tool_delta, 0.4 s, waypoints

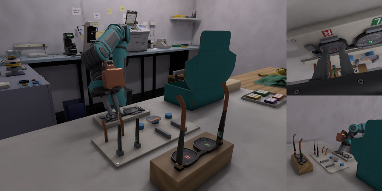R -105 267 614, 36 79 -50, 80 1 59, 20. Camera 304, 0 32 95, 100 0 0

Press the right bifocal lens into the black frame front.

R470497493500503500500
